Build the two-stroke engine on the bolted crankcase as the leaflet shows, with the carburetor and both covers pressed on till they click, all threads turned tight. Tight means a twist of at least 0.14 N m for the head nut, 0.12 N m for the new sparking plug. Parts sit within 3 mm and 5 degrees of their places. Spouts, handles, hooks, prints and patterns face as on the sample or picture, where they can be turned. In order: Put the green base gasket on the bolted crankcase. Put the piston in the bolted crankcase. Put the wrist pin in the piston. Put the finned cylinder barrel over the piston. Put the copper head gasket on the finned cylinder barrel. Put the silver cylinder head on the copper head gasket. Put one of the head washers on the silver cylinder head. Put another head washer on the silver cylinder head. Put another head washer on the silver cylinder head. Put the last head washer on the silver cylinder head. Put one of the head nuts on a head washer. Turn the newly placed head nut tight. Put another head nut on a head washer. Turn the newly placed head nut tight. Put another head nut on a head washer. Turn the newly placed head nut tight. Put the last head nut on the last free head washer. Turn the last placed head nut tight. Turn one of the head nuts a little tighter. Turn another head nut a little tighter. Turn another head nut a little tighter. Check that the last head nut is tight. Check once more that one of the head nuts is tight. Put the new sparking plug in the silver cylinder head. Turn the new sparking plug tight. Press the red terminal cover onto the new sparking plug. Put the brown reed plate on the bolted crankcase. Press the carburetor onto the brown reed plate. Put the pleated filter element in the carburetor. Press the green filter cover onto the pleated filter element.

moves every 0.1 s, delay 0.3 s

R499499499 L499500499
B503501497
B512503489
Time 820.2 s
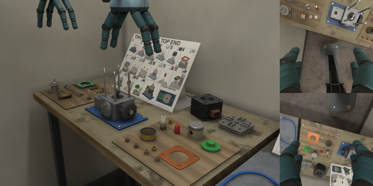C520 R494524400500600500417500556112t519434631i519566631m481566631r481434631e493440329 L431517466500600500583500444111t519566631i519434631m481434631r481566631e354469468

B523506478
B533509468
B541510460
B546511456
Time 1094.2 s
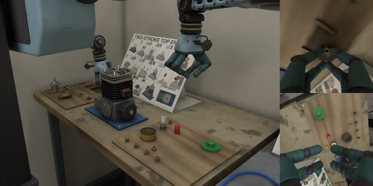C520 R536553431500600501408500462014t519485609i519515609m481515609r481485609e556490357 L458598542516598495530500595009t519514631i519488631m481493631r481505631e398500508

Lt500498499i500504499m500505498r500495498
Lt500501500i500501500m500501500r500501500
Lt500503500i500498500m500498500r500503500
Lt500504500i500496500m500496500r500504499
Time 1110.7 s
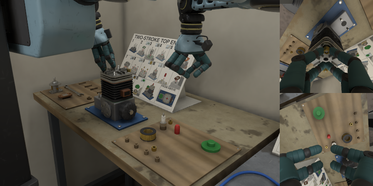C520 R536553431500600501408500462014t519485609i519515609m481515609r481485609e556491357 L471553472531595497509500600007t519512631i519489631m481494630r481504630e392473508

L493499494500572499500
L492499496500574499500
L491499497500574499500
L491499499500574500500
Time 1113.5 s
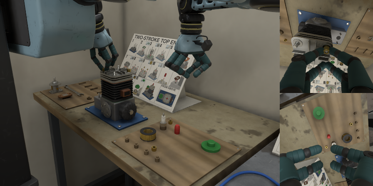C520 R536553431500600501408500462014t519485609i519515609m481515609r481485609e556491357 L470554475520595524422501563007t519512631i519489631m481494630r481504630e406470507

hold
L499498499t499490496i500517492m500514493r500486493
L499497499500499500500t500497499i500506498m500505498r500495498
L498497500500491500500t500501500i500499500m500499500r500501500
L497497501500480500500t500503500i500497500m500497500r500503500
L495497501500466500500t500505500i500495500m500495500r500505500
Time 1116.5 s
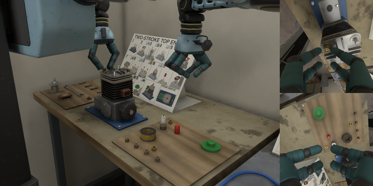C520 R536553431500600501408500462014t519485609i519515609m481515609r481485609e556491357 L469552469514595473589500546019t519518631i519482631m481483631r481517631e394474509

L501502503499462500500
L500501502500477500500
L499500501500489500500
hold
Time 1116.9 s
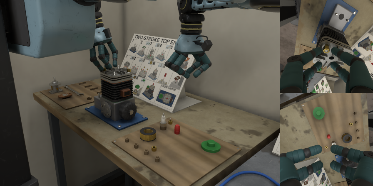C520 R536553431500600501408500462014t519485609i519515609m481515609r481485609e556491357 L471553471529595489536500593019t519518631i519482631m481483631r481517631e392472508

hold
hold
Lt500495500i500504500m500504500r500496500
hold
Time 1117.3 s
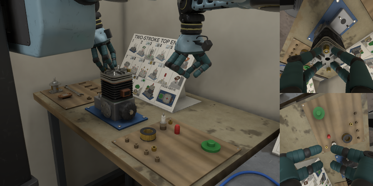C520 R536554431500600501408500462014t519485609i519515609m481515609r481485609e556491357 L471553471530595495517500599019t519518631i519482631m481483631r481517631e393472508

Lt500495500i500504500
Lt500495500i500504500m500504500r500496500
Lt499500500i500504500m500504500r500496500
Li500499500m500504500r500496500
Li500499500m500504501r500496501
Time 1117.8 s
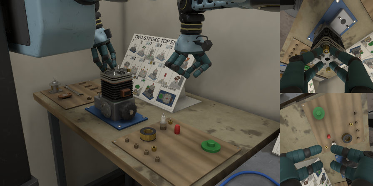C520 R536553431500600501408500462014t519485609i519515609m481515609r481485609e556491357 L471553471530595495517500599011t519513631i519486631m481486631r481514631e393472508

Lm500504501r500496501
Lm500505500r500495500
Lt500497499i500504499m500503499r500497499
Lt500491497i500513496m500511495r500489495
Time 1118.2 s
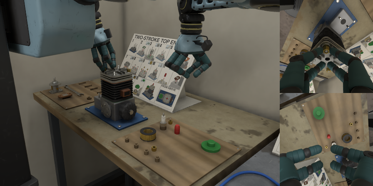C520 R536553431500600501408500462014t519485609i519515609m481515609r481485609e556491357 L471553471530595495517500599012t518514631i519485631m481491631r481509631e393472508

Lt500487494i500520491m500517490r500483490
L499500499500501500500t500486494i500521490m500519489r500481489
L499500498500509500500i500521490m500519489r500481489
L498499496500520500500
L497499495500534500500
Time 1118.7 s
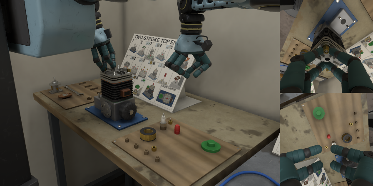C520 R536553431500600501408500462014t519485609i519515609m481515609r481485609e556491357 L471553472530595495517500599007t518511630i519487631m481495630r481505630e393472508

L496499494500547500500
L495500494500558500500
L494500494500565500500
L492499495500569499500e516508501
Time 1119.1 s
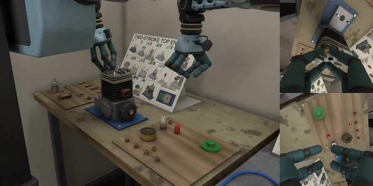C520 R536554431500600501408500462014t519485609i519515609m481515609r481485609e556491357 L471553470527595487542500591007t518511631i519488631m481495630r481505630e392472508

L491499496499571499500e523508500
L491499498499572500500e526507500
L491499499500572500500e531505498
L491500501500572499500e531504497
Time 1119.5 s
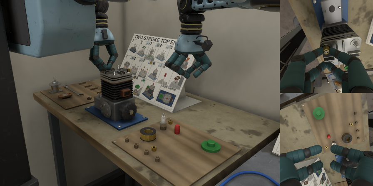C520 R536554431500600501408500462014t519485609i519515609m481515609r481485609e556491357 L469553468511595472593500537007t518511631i519488631m481495630r481505630e394475509

L491499503500571499500e531502495
L492499504500571500500e530500494
L494499505500571500500e529499493
L495499506500571500500e525497493
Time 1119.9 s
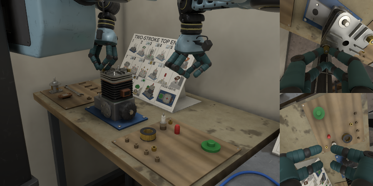C520 R536553431500600501408500462014t519485609i519515609m481515609r481485609e556491357 L466553468486595473589500455007t518511631i519488631m481495630r481505630e404477508

L497499507500571500500e522497493
L498499507500571500500e517496494
L500499507500571500500e514495494
L502499507500571500500e508493496
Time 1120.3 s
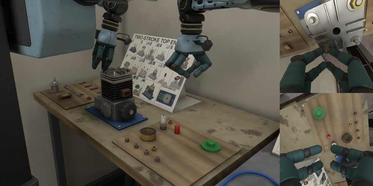C520 R536553431500600501408500462014t519485609i519515609m481515609r481485609e556491357 L464553471471595492525500403007t518511631i519488631m481495630r481505630e413476506

L503499506500571500500e502491498
L504499505500571500500e499490498
L506499504500571500500
L506499502500571500500
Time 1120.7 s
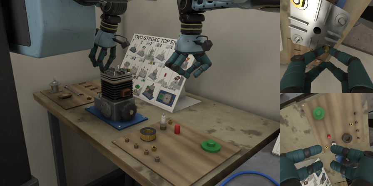C520 R536553431500600501408500462014t519485609i519515609m481515609r481485609e556491357 L464553474475595517445500417007t518511631i519488631m481495630r481505630e418474505

L507499501500570500500
L506499499500566500500
L506499498500561500500
L504499497500550500500
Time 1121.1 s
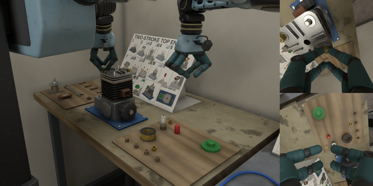C520 R536553431500600501408500462014t519485609i519515609m481515609r481485609e556491357 L467554476496595530401500486007t518511631i519488631m481495630r481505630e416471505

L503499497501538500500
L501499498501522500500
L500499499500510500500
hold
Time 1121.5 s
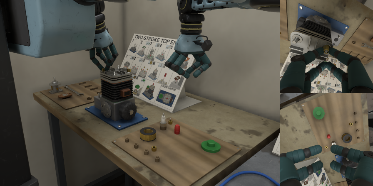C520 R536553431500600501408500462014t519485609i519515609m481515609r481485609e556491357 L469554475516595526415500552007t518511631i519488631m481495630r481505630e409469506

hold
hold
L499498499500500500500t500490496i500516493m500514493r500486493
L499497499500499500500t500497499i500506498m500505498r500495498
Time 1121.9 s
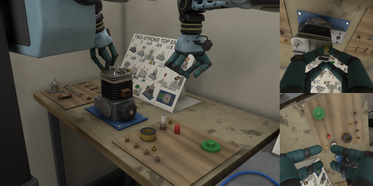C520 R536553431500600501408500462014t519485609i519515609m481515609r481485609e556491357 L470554475520595524423500563007t518511631i519488631m481495630r481505630e406469507

L498497500500491500500t500501500i500499500m500499500r500501500
L497497501500480500500t500503500i500497500m500497500r500503500e510497497
L496497501500466500500t500505500i500495500m500495500r500505500
L494498501500453500500t500506500i500494500m500491500r500509500
L493499501500442500500t500503500i500497500m500491500
L492499500500435500500i500500499r500506500
